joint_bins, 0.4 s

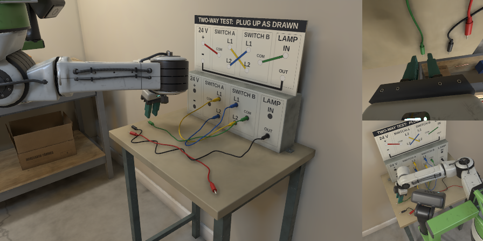R joints 28 86 -99 105 89 -63 -15, 844 228 53, 0 33 -94, -100 -1 0, 26. Torso joints 407. Base. Camera 249 -712 499, 58 71 -40, 77 -63 -2

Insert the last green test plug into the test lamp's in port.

129 118 118 129 109 136 146 71 128 128 128 128
